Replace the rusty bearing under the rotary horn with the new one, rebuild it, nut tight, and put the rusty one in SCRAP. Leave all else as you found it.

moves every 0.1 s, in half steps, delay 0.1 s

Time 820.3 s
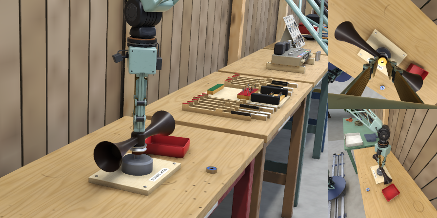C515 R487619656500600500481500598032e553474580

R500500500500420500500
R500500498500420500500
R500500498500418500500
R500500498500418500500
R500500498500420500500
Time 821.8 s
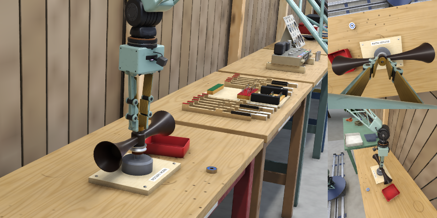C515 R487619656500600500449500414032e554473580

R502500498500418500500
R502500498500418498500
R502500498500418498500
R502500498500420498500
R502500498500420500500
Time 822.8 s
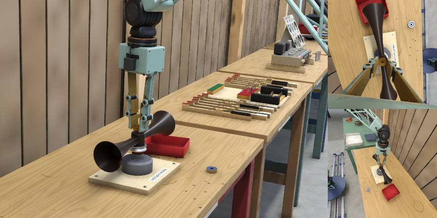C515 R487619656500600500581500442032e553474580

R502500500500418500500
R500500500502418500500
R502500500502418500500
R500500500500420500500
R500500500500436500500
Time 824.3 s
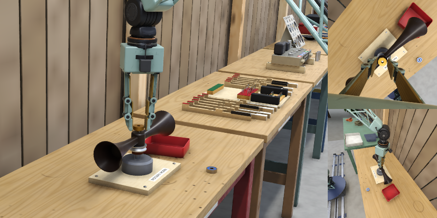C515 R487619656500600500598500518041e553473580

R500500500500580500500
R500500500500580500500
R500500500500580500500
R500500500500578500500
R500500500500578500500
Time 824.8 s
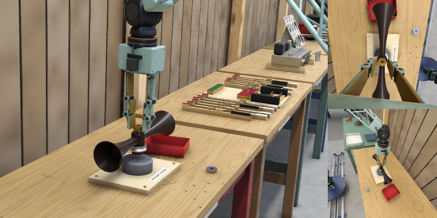C515 R487619656500600500579500439041e554473580

R500500500500580500500
R500500500500580500500
R500500500500578500500
R500500500500578500500
R500500500500580500500
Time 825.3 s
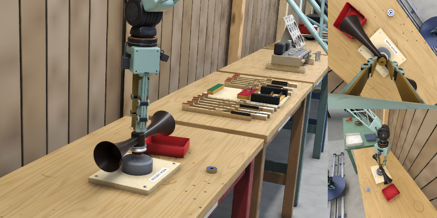C515 R487619656500600500516500401041e554473580

R500500500500580500500
R500500500500580500500
R500500500500578500500
R500500500498578500500
R500500500498580500500
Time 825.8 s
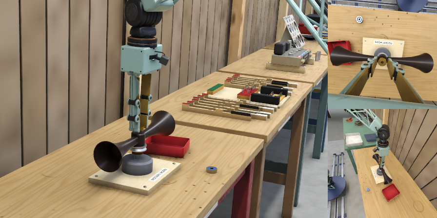C515 R487619656500600500449500414041e554473580

R500502500500580500500
R500500500500580500500
R500500500500578500500
R500500500500578500500
R500500500500580500500
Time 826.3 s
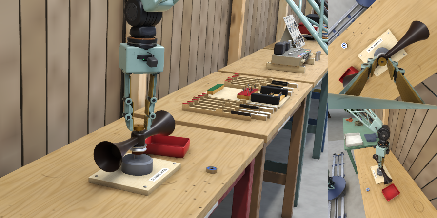C515 R487619656500600500402500480041e553473580

R500500500500580500500
R500500500500578500500
R500500500500578500500
R500500500500580500500
R500500500500580500500
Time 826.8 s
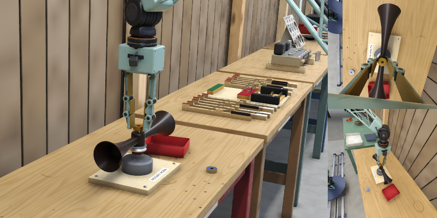C515 R487619656500600500415500553041e553473580

R500500500500578500500
R500500500500578500500
R500500500500580500500
R500500500500580500500
R500500500500578500500
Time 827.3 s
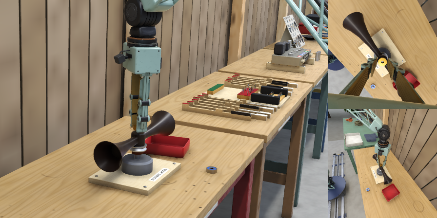C515 R487619656500600500476500597041e553473580

R500500500500580500500
R500500500500580500500
R500500500500580500500
R500500500500568500500
R500500500500538500500
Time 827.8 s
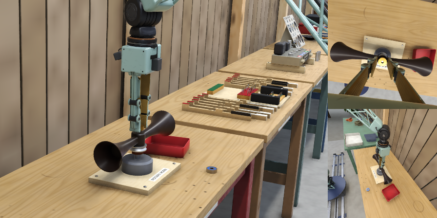C515 R487619656500600500547500588041e553473580

hold
hold
R500500500500498500479
hold
R500500500500500500500
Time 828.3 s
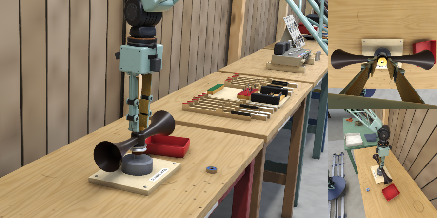C515 R487619656500600500551500586036e553474580

hold
hold
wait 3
R500500500500466500500
R500500500500430500500
R500500500500418500500
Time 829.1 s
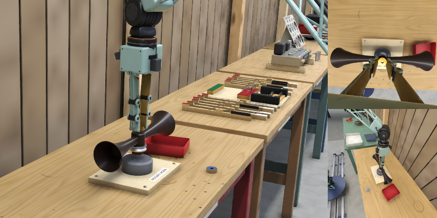C515 R487619656500600500535500594032e553474580

R500500500500420500500
R500498500500420500500
R500498500500418500500
R500498498500418500500
R500498498500418500500
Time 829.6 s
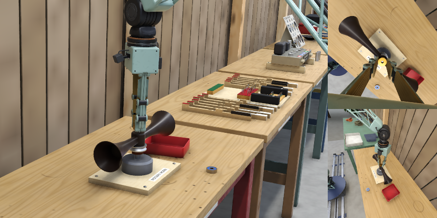C515 R487619656500600500459500591032e553473580

R500498498500418500500
R500498500500420500500
R500498500500420500500
R500498498500418500500
R500498498500418500500
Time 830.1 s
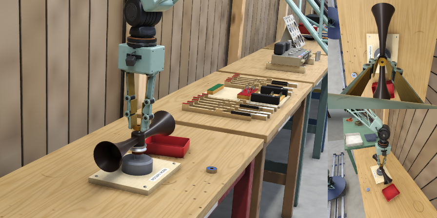C515 R487619656500600500407500536032e553473580

R500498498500418500500
R502498498500420500500
R500498498500420500500
R500496498500418500500
R500496498500418500500
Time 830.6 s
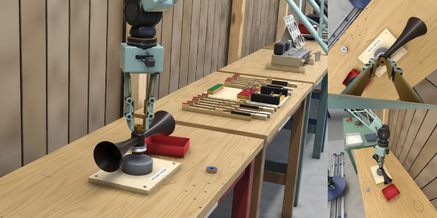C515 R487619656500600500405500468032e553473580

R502496498500420500500
R502496498500418500500
R502496498500418500500
R500496498500418500500
R500496498500420500500
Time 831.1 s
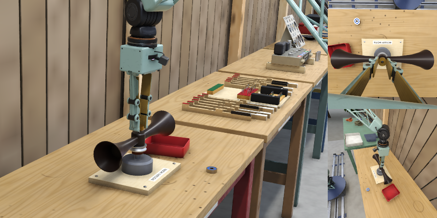C515 R487619656500600500463500407032e554473580

R502496498500420500500
R502496500500418498500
R502496500500418498500
R500496498500420500500
R500496498500420500500
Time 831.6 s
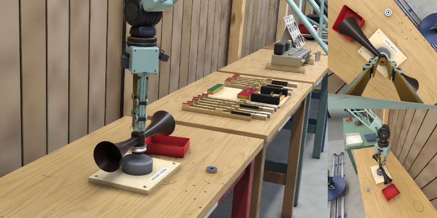C515 R487619656500600500539500408032e554473580

R502494500500418500500
R502494500500418500500
R502494500500418500500
R500494500500420500500
R500494500500420500500
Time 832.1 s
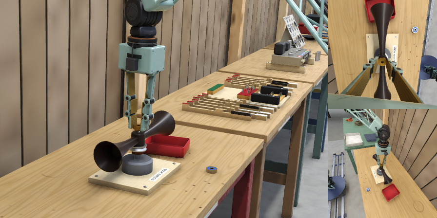C515 R487619656500600500589500455032e554473580

R500494500500418500500
R500494500500424500500
R502496500500454500500
R500502500500484500500
hold
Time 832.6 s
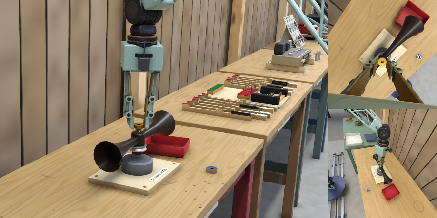C515 R487618656500600500598500521032e554473580

hold
R500488498
R500474498
R496464497
R489468496500502500500
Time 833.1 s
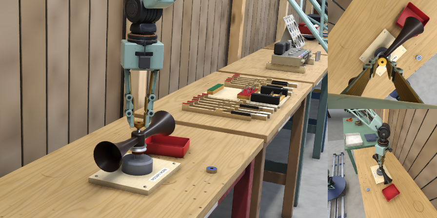C515 R487615656500600500598500521032e555471578

R470482486500504498500
R452498475500506498500
R438518471500508500500
R436528470500510500500
R438536471500510502500
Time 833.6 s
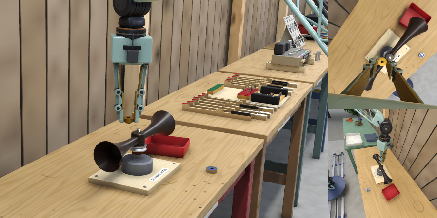C515 R475613650501600500599499515032e547475576

R440540471500510502500
R444540472502510502500
R444544472502510502500
R446544472500508502500
R448546474500508502500
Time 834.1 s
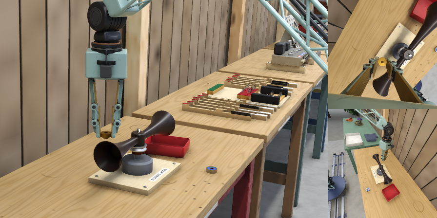C515 R460625642501600500600499506032e535484574

R447550476499510504500
R448550474501510504500
R451552477502510502500
R454554475502510502500
R455556478500510502500
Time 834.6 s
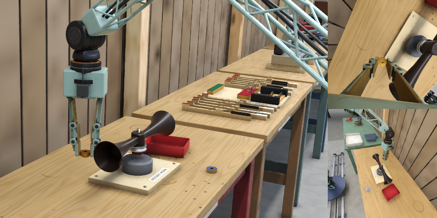C515 R447637636501600500600499497032e526493573

R461560481500508502500
R470558486502506502500
R481552491502504502500
R493540495
R498528500500500502515
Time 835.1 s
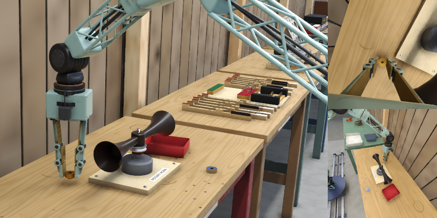C515 R438653632501600500600499490032e517505573

R502512500500500502500
hold
hold
hold
hold
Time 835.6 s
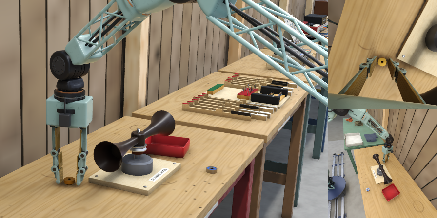C515 R437656632500600500600500490047e517506574

R500478500
R502454502500502500515
R513426506500506500500
R526414513500508500500
R541410520500512500500
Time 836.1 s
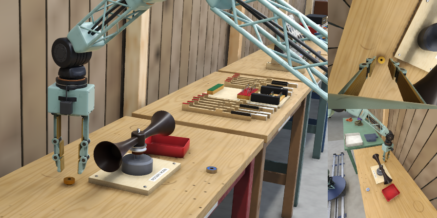C515 R440643633500600501599500487061e522497572

R554414526498514500500
R565424532498514498500
R573428536498512498500
R577436536498512498500
R582442541498514498500
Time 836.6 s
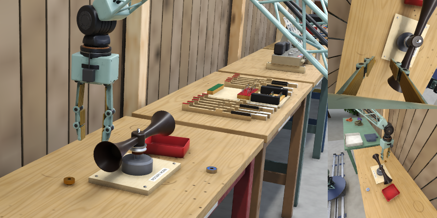C515 R458621642499600501597502474062e537481573

R584452542498514498500
R588458544499514496500
R589472545499512496500
R584488542498512498500
R565516532
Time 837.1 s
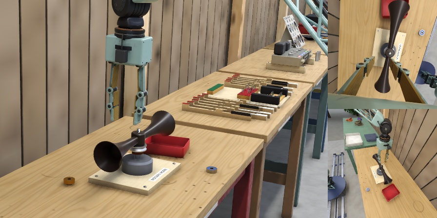C515 R479612652499600500593501464062e550472576

R539540519501504496500
R515564507501502496500
R504572503
R500562500
R500544500
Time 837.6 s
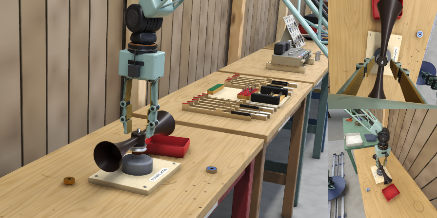C515 R487627656500600499592500461062e552477583

R500518500
hold
hold
R500498500500500500468
R500500500
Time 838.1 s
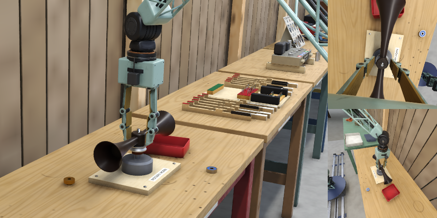C515 R487630656500600500592500461062e551478583

hold
hold
hold
hold
hold
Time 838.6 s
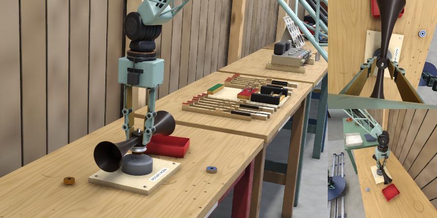C515 R487630656500600500592500461043e551478583

hold
R500480500
R500460500
R500440498
R500436500
R503436494
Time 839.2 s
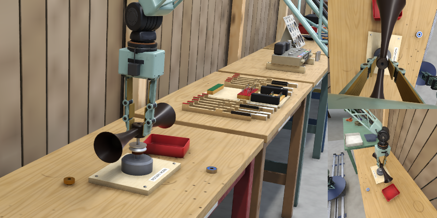C515 R487619656500600500592500461043e554473580

R506446487498500498500
R514466466497500493500
R523488441496500489500
R530516422495500485500
R536528413493500482500
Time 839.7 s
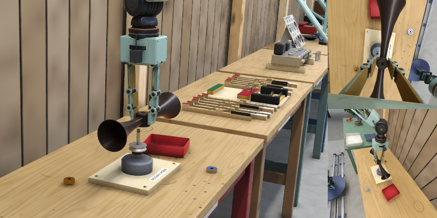C515 R492612644506600498592494461043e555466572

R536542411491500482500
R536548413489500482500
R533552417489500482500
R533556419489500482500
R531562420491500482500
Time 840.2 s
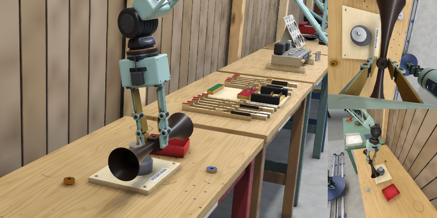C515 R500624623520598492590479461043e551466568

R530568426491500482500
R526570434491500482500
R524570445491500484500
R515560462494500491500
R508548479497500495500
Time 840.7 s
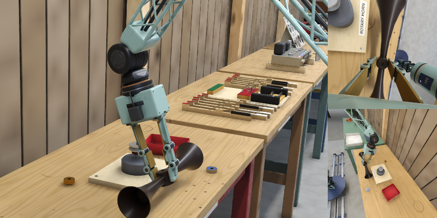C515 R508644604535592485585462464043e538477568

R503532492
R500526498500502502515
R500512500
R500502502500500500500
hold
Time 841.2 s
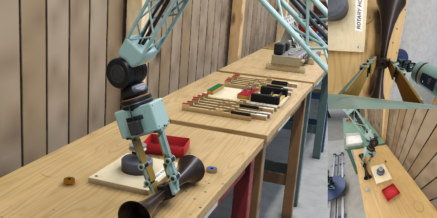C515 R508650604535592485585461463058e536480570

hold
hold
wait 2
R493482503
R485462505
R480446509
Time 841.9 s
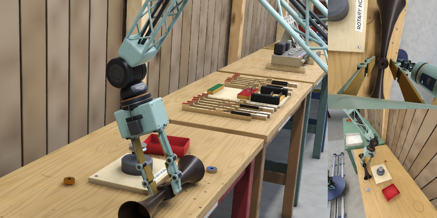C515 R507647604535592485585461463058e536478568

R477442512502502502516
R471432523503504507500
R469422537504508511500
R468424555507512516500
R469430568507512518500
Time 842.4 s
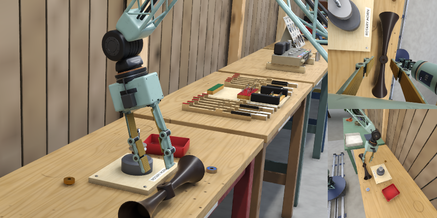C515 R500629611529595486585468459074e544469565

R470438576507512518500
R471446584509512516500
R474454589511512516500
R475462595511512516500
R476474599511512516500
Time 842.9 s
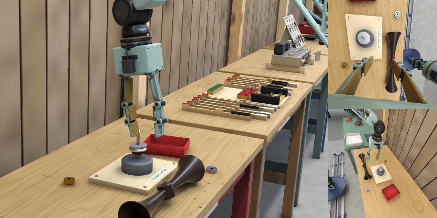C515 R492613633513599492583485447074e553467571

R476488597511512516500
R481508584512510514500
R486530569512508512500
R491558541
R497574516505502505500
